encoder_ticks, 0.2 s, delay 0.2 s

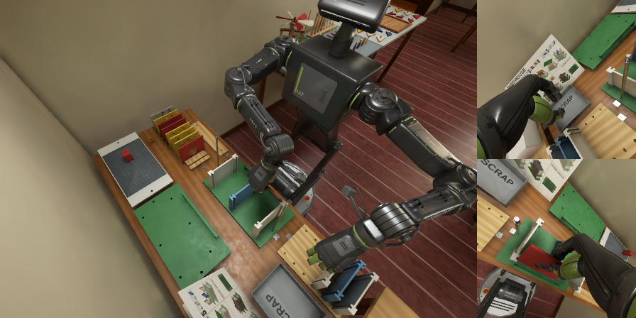R joints 93 -9 -94 70 83 -89 78, 442 131 242, -44 -7 -89, 90 -4 -44, 1, tips 15 38 124, 24 54 125, 7 55 126, -10 43 56, -22 42 51. L joints 72 78 -65 100 84 -62 7, 501 400 290, -1 -1 -100, -97 26 0, 20, tips 15 -29 125, 23 -65 125, 6 -64 125, -10 -40 66, -22 -39 60. Torso joints 459. Base. Camera 779 336 939, -39 -42 -82, -76 64 4
3105,1951,984,2839,2987,1034,2936,1,15,38,124,24,54,125,7,55,126,-10,43,56,-22,42,51,2869,2930,1312,3180,3000,1347,2128,20,15,-29,125,23,-65,125,6,-64,125,-10,-40,66,-22,-39,60,459,0,0,2048

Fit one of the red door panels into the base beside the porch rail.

3087,1930,1001,2808,2962,1011,2941,0,16,53,119,23,48,123,5,47,122,-11,42,56,-22,42,51,2871,2930,1313,3181,3001,1345,2128,21,15,-29,125,23,-65,125,7,-65,126,-10,-40,66,-22,-39,60,457,0,0,2048
